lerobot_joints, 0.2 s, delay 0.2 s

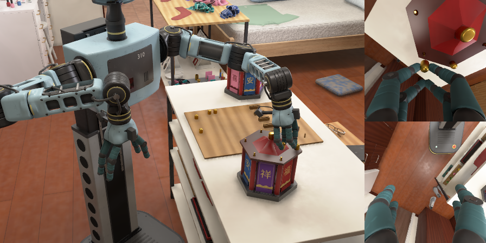R joints 121 72 -105 123 105 -97 -40, 386 -277 314, 0 0 -100, 0 100 0, 112, tips 19 -66 131, 19 66 131, -19 66 131, -19 -66 131. L joints 79 31 -70 74 -116 92 143, 621 201 235, 24 7 -97, -26 97 1, 12, tips 18 13 130, 19 -15 131, -19 -5 130, -19 5 130. Torso joints 732. Base. Camera 1118 -829 979, -58 63 -51, 74 68 -1
{"right_j1.pos": 121.0, "right_j2.pos": 72.2, "right_j3.pos": -105.4, "right_j4.pos": 122.5, "right_j5.pos": 105.4, "right_j6.pos": -97.0, "right_j7.pos": -40.0, "right_grip.pos": 100, "right_thumb_x.pos": 18.6, "right_thumb_y.pos": -65.8, "right_thumb_z.pos": 131.2, "right_index_x.pos": 18.6, "right_index_y.pos": 65.7, "right_index_z.pos": 131.2, "right_middle_x.pos": -18.6, "right_middle_y.pos": 65.7, "right_middle_z.pos": 131.2, "right_ring_x.pos": -18.6, "right_ring_y.pos": -65.7, "right_ring_z.pos": 131.2, "left_j1.pos": 78.8, "left_j2.pos": 31.2, "left_j3.pos": -70.2, "left_j4.pos": 73.5, "left_j5.pos": -115.5, "left_j6.pos": 91.9, "left_j7.pos": 142.9, "left_grip.pos": 10, "left_thumb_x.pos": 18.3, "left_thumb_y.pos": 12.6, "left_thumb_z.pos": 130.4, "left_index_x.pos": 18.6, "left_index_y.pos": -15.3, "left_index_z.pos": 131.1, "left_middle_x.pos": -18.6, "left_middle_y.pos": -5.0, "left_middle_z.pos": 130.2, "left_ring_x.pos": -18.6, "left_ring_y.pos": 5.2, "left_ring_z.pos": 130.2, "t1.pos": 732.5, "forward.pos": 0.0, "left.pos": 0.0, "turn_left.pos": 0.0}

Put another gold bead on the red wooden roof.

{"right_j1.pos": 121.0, "right_j2.pos": 72.2, "right_j3.pos": -105.4, "right_j4.pos": 122.5, "right_j5.pos": 105.4, "right_j6.pos": -97.0, "right_j7.pos": -40.0, "right_grip.pos": 100, "right_thumb_x.pos": 18.6, "right_thumb_y.pos": -65.8, "right_thumb_z.pos": 131.2, "right_index_x.pos": 18.6, "right_index_y.pos": 65.7, "right_index_z.pos": 131.2, "right_middle_x.pos": -18.6, "right_middle_y.pos": 65.7, "right_middle_z.pos": 131.2, "right_ring_x.pos": -18.6, "right_ring_y.pos": -65.7, "right_ring_z.pos": 131.2, "left_j1.pos": 77.7, "left_j2.pos": 30.2, "left_j3.pos": -70.9, "left_j4.pos": 72.3, "left_j5.pos": -116.5, "left_j6.pos": 89.8, "left_j7.pos": 143.1, "left_grip.pos": 0, "left_thumb_x.pos": 18.3, "left_thumb_y.pos": -1.5, "left_thumb_z.pos": 124.3, "left_index_x.pos": 18.6, "left_index_y.pos": 10.7, "left_index_z.pos": 118.1, "left_middle_x.pos": -18.6, "left_middle_y.pos": 15.3, "left_middle_z.pos": 117.6, "left_ring_x.pos": -18.6, "left_ring_y.pos": -15.2, "left_ring_z.pos": 117.5, "t1.pos": 732.5, "forward.pos": 0.0, "left.pos": 0.0, "turn_left.pos": 0.0}
